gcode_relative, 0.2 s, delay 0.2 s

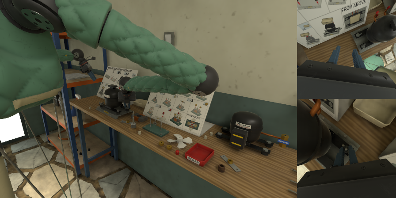R 641 -61 54, 40 30 -87, 60 -80 0, 15. L 678 274 205, 30 -38 -88, -78 -62 0, 39. Base. Camera -228 -720 459, 83 47 -31, 49 -87 0

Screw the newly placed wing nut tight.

T1 G91 G1 X-0.1 Y0.4 Z0.1 A0.0 B0.0 C0.0 S35.6
T2 G91 G1 X0.0 Y0.4 Z-0.1
